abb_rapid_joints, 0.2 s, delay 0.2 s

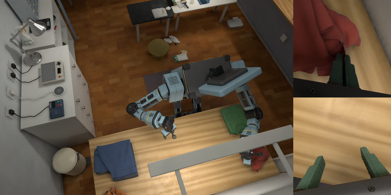R joints 38 67 0 142 79 -104 25, 350 -338 913, 16 8 -98, 43 -90 0, 69. L joints 95 16 -65 67 30 -97 98, 685 207 846, 35 40 -85, 83 -55 8, 2. Torso joints 387. Base. Camera 705 -596 2414, -42 10 -90, 24 97 -1
T_ROB_R: MoveAbsJ [37.8,67.4,0.3,141.5,78.7,-104.1,25.2], vmax, fine, tool0;
T_ROB_R: g_MoveTo 68.5;
T_ROB_L: MoveAbsJ [95.1,16.1,-65.1,66.8,29.7,-97.2,98.1], vmax, fine, tool0;
T_ROB_L: g_MoveTo 2.4;
Set_torso [387.2];
Set_base [0.0,0.0,0.0];

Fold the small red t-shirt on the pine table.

T_ROB_R: MoveAbsJ [38.0,67.5,0.4,141.6,78.9,-104.2,25.3], vmax, fine, tool0;
T_ROB_L: MoveAbsJ [98.5,17.7,-66.8,73.3,31.8,-100.4,96.1], vmax, fine, tool0;
T_ROB_L: g_MoveTo 0.0;
Set_torso [386.3];
Set_base [0.0,-0.1,0.0];
